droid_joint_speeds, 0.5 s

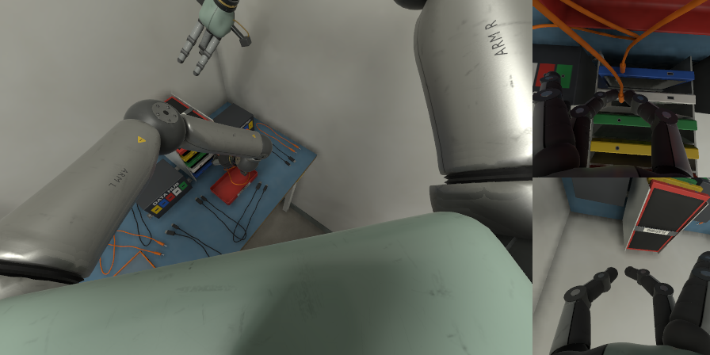R joints 114 9 -114 60 -46 29 11, 746 44 442, 32 46 -83, -83 56 -1, 9, tips 0 -14 145, 23 102 130, 0 13 147, -23 102 129. L joints 81 -12 -135 68 -79 -36 133, 619 94 94, 63 48 -61, -61 79 0, 6, tips 0 13 144, 23 -87 141, 0 -11 147, -23 -84 143. Torso joints 888. Base. Camera 121 -14 756, 47 -9 -88, -19 -98 0

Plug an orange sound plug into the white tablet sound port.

[0.00, 0.01, 0.00, 0.01, 0.00, -0.01, 0.00, 0.92, 0.000, 0.000, 0.000, 0.000, 0.000, 0.000, 0.000, 0.000, 0.000, 0.000, 0.000, 0.000, 0.00, 0.00, 0.00, 0.00, 0.00, 0.00, 0.01, 0.90, 0.000, 0.007, 0.001, 0.000, -0.006, -0.004, 0.000, -0.008, 0.001, 0.000, -0.007, -0.002, 0.000, 0.000, 0.000, 0.000]
